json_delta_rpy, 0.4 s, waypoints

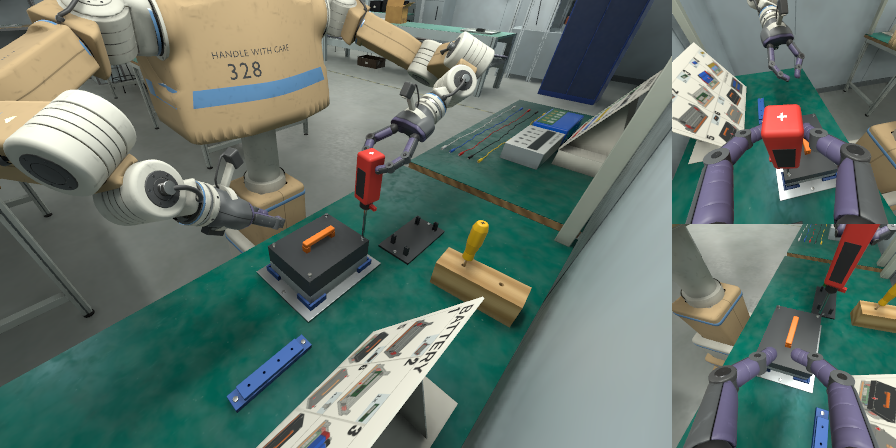R 349 -203 243, -19 75 -64, 97 25 0, 15, tips 0 -16 146, 0 16 146. L 408 11 299, -14 -87 -48, -99 17 -1, 35, tips 0 26 145, 0 -26 146. Base. Camera 738 -422 578, -55 55 -63, 70 71 2

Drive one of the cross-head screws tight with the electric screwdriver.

{"right": {"position": {"x": -0.4, "y": 0.1, "z": 0.2}, "index": {"index_x": 0.0, "index_y": -0.3, "index_z": -0.1}}, "left": {"position": {"x": -0.6, "y": 0.0, "z": -6.9}, "grip": 0.16, "thumb": {"thumb_x": 0.0, "thumb_y": -29.7, "thumb_z": -13.0}, "index": {"index_x": 0.0, "index_y": 42.1, "index_z": -21.9}}}
